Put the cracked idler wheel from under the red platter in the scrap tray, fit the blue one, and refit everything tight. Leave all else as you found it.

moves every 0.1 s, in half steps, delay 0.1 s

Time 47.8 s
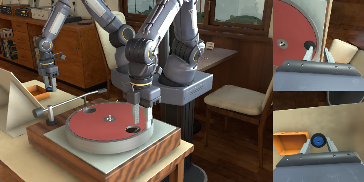C522 R386633594500600500574500433053e426510616 L500609446500600500574500432038e536510503

R465498596
R464500594
R466506590
R469516582
R478534564
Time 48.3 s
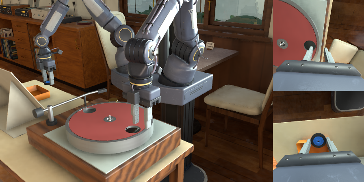C522 R377634618500600500574500433053e422513628 L500609446500600500574500432038e536511503

R486550540
R493552521
R497544508
R501530502
R502520499
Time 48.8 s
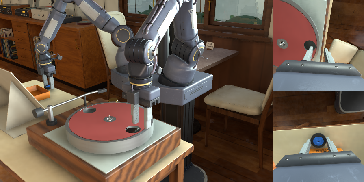C522 R374646626500600500574500433053e415522629 L500609446500600500574500432038e536511503

R503510501
hold
hold
R503500501500500500515
hold
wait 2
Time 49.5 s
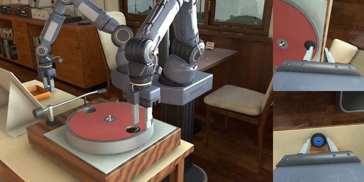C522 R374648626500600500574500433053e414522629 L500609446500600500574500432038e536510503

hold
hold
R500486500
R502462499
R505436493500500500470
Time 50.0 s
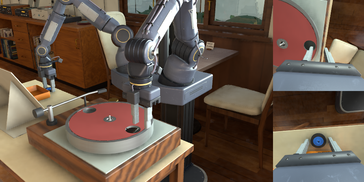C522 R374647626500600500574500433068e416520629 L500609446500600500574500432038e536510503

R513416482
R520408468
R528408457
R532412451
R532412446
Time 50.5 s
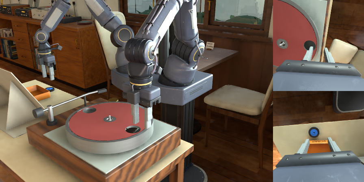C522 R378625618500600500574500433049e431506629 L500609446500600500574500432038e536511503

R532416446
R533420446
R538434437
R543456430
R548476421
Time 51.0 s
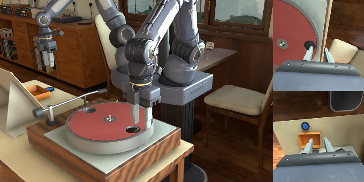C522 R387604602500600501574500432038e444499631 L500609446500600500574500432038e536511503

R550492413
R553498409
R554500411
R553500409
R553500409
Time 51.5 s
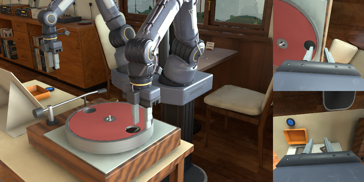C522 R401603579500600501574501432038e444499624 L500609446500600500574500432038e536511503

R555498408
R555498408
R554500411
R552500412
R554498411
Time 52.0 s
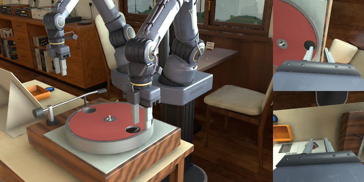C522 R415603554500600501574501432038e443500610 L500609446500600500574500432038e536510504

R553498409
R553500409
R553500409
R552500412
R554498411
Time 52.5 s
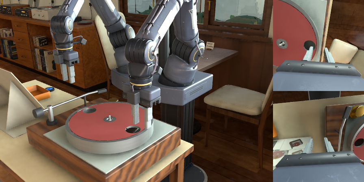C522 R429603529500600501574501432038e445505592 L500609446500600500574500432038e536510504

R555498408498500501500
R550498413
R552502412
R549506418
R541512433
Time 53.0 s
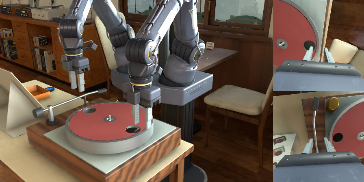C522 R443603504500600501574501432038e451513573 L500609446500600500574500432038e536510504

R530518452
R516520474
R506520490
R500516500
hold
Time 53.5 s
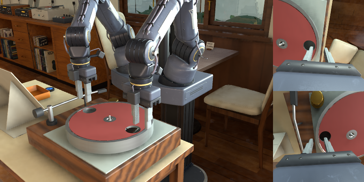C522 R448608494500600501574501432038e454519566 L500609446500600500574500432038e536510504

R499502503
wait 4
R500498504
R498498505 L498498505
R498498505
hold
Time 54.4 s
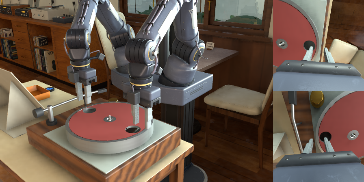C522 R448609495500600500574500432038e453519567 L500609446500600501574500432038e536510504

hold
hold
R497512504 L497510504
R493526504 L494524505
R493532504 L494532505
R495532503 L496532504
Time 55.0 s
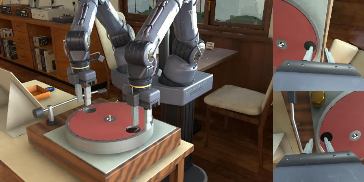C522 R447613495500600501574500432038e453520565 L499613447500600501574500432038e534512502

R497532504 L499532503
R499534503 L499534503
R499534503 L499534503
R499532503 L501530502
R501520502 L502518504
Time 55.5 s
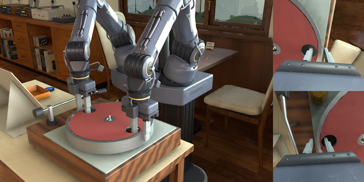C522 R446622495500600501574500432038e452524562 L499622447500600501574500432038e532516499

hold
L499498503
R500498504500500500462 L498498501498500501462
hold
hold
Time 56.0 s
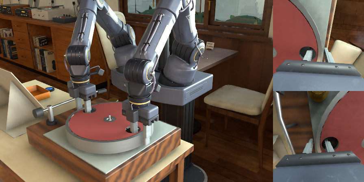C522 R446624495500600501574501432037e452524562 L499624447500600500574500432038e532516499

hold
hold
hold
hold
L498496505
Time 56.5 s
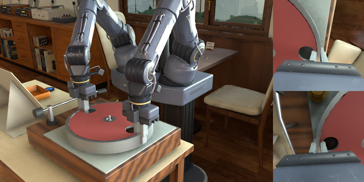C522 R447624495500600500574500432011e452524562 L499624446500600500574500432010e532516499

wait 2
R499476503 L498476505
R499456503 L498454505
R500436504 L497434504500500500500
R498428505 L496430506
R496422511 L495420512
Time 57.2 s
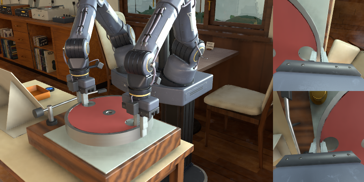C522 R446614495500600501574500432011e452520566 L499614447500600500574500432010e534512502

R495424521 L493420521
R485442543 L484438544
R476460565 L475460566
R468478580 L467478583
R466488588 L466488588
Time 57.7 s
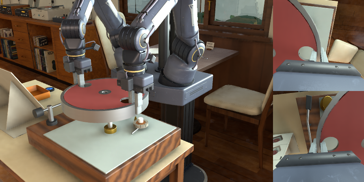C522 R441602508500600500574500432011e450510579 L494602459500600500574500432010e538504512

R466494593 L464492594
R466494593 L464492594
R466492593 L464494594
R466494590 L465494591
R464494589 L462494590e485488532
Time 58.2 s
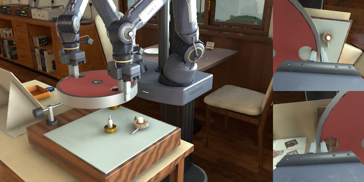C522 R432602532500600500574500432011e447502598 L485602484500600500574500432010e538499521

R461494588 L459492589
R455494585 L456494587
R452494584 L450494585
R450494583 L448494584
R450494583 L450494583
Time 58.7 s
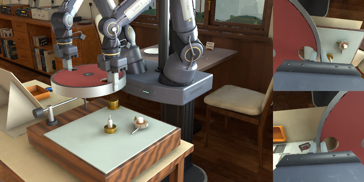C522 R419601555500600500574500432011e445498614 L472602506500600500574500432010e532497529

R450494583 L448494584
R451494582 L449494581
R450494580 L450494580
R452494579 L450494580
R451494582 L450494580
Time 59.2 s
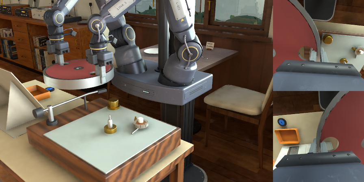C522 R405601577500600500574500432011e446497627 L458602528500600500574500432010e522499537

R451494582 L451494582
R452494579 L450494580
R450496580 L450496580
R458508572 L455508571
R463526561 L463526561
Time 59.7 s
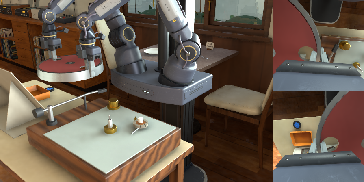C522 R392603598500600500574500432011e446498632 L445603549500600500574500432010e511502546

R476552541 L476552541
R488572521 L487570524
R498584510 L496584511
R502590504 L502588504
R504590500 L502586499
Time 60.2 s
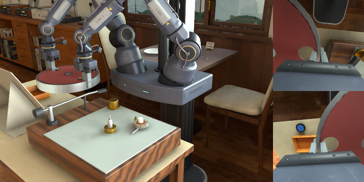C522 R388623604500600500574500432011e434504625 L441623556500600501574501432010e498511550

R504590500 L504586498
R504576500 L502574499
R504566500 L503564501
R504544500 L504542500
R504526500 L503524501
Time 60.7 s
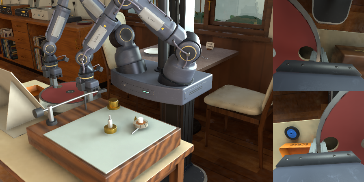C522 R388644604500600500574500432011e421515618 L441644556500600501574500432010e488522551

R504514500 L502514499
R504510500 L502510499
R504504500
L503496501
hold
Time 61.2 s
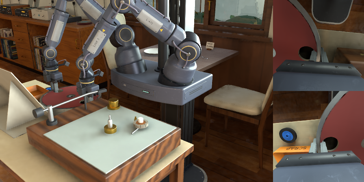C522 R388647604500600500574500432011e419517617 L441647556500600500574500432010e486524551

hold
R503492501500500500500 L502494499
hold
hold
hold
R502498499500500500525 L503498501500500500525
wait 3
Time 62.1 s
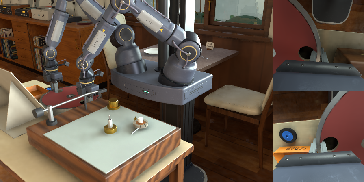C522 R388647604500600500573500432011e419517617 L441647556500600500573500432023e486524551

hold
hold
hold
hold
R503488501 L504490498
R505468502 L502470499
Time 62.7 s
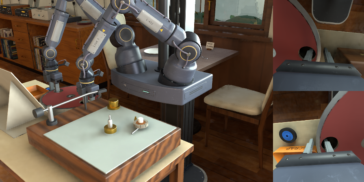C522 R388647604500600500573500432036e419517617 L441647556500600500574500432035e486524551

R508444498502498499536 L503444501498498501500
R516422488502496499500 L503418501
R523412475500494500500 L504404498500500500500
R531412463500494500500 L506402495
R537412457500492500500 L511402490
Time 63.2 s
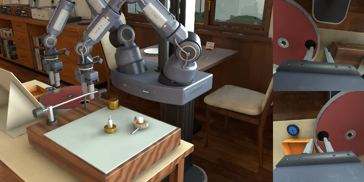C522 R392627599500600500576500435050e433505622 L441626555500600500574500433035e497512551

R540414455500492500500 L519408480
R540416454500492500500 L526414467
R542422450500492500500 L536426455
R545436447500492500500 L544446445
R552454439499492498500 L552464434
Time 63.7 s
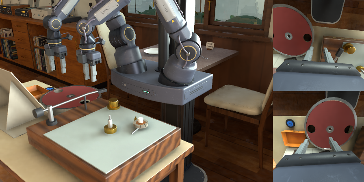C522 R403606586499600500581501441072e446498628 L448605546500600500574500433035e513502545

R561472430499492498500 L558480427
R566488425500492500500 L559492422
R568496422500492500500 L563498420
R567498420500492500500 L563500420
R569498419500492500500 L565500419
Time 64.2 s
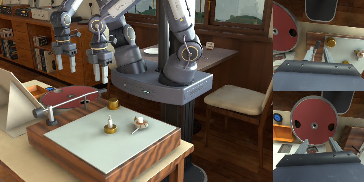C522 R419603566500600500585501447072e447497622 L464603524500600500574500433035e526498535

R567500422500492500500 L562498422
R567500422499492498500 L562498422
R567498422499492498500 L560498423
R568498422499492498500 L561498421
R568498422498492501500 L561500421
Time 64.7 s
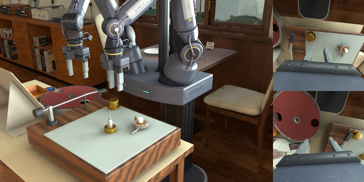C522 R437603544500600501589500453072e448498607 L480603503500600500574500433035e538497527

R567498422498492501500 L562500422
R567500422498492501500 L562498422
R566500421499492498500 L560504423
R567498420499492498500 L555516430
R555498435500492500500 L542528446
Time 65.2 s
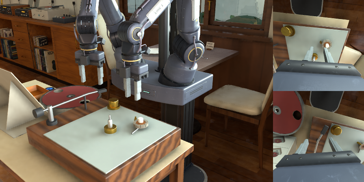C522 R454603523500600501592500460072e453503589 L496604482500600500574500433035e544498521

R532500466 L529536463
L515536481
L506528495
L501518502
L502508504
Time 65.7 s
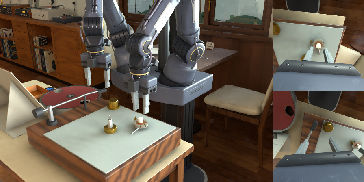C522 R459603518500600501593500462072e455504585 L500613477500600500574500433035e541501517

L499504503
L499500503
hold
hold
L500512500
L497524499
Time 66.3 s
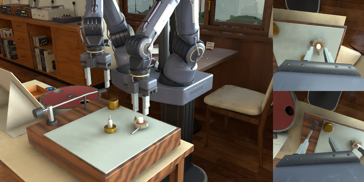C522 R458603518500600501593500462072e455504585 L500614477500600500574500433035e540501516

L497528499
L498526501
L501522502
L501520502
hold
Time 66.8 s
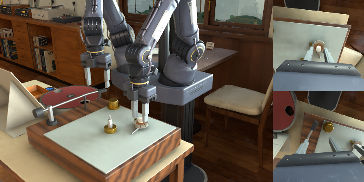C522 R458603518500600501593500462072e455504585 L499621476500600500574500433035e536504513

L499502503
hold
L501498502500500500464
L501498502
hold
hold
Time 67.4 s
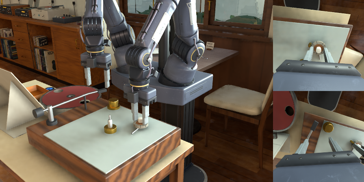C522 R458603518500600501593500462072e455504585 L499622476500600500574500433021e536504512

hold
hold
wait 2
L501494502
L501488502
L501480502
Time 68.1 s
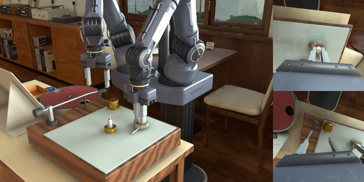C522 R458603518500600501593500462072e455504585 L499621476500600500574500433016e537504513

L499476503
L499468503
L501464502
L503474501
L501490502
